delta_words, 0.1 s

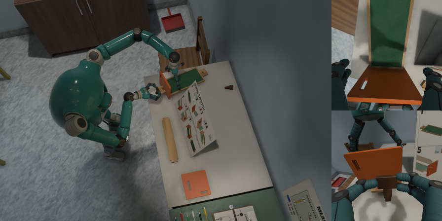R -147 1706 970, 81 39 44, 45 8 -89, 34, tips 0 -26 130, 12 26 130, -12 26 130. L -46 1692 1058, -8 100 -3, 45 1 -89, 126, tips 0 87 138, 12 -85 140, -12 -84 140. Base. Camera 1827, -5 90 43, 100 6 0

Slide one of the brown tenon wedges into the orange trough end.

R left 13 up 18 away 25 tipaway 3 tipright 12 close 15t500514494i500489496m500489496 L right 0t500500500i500500500m500500500 B500500500
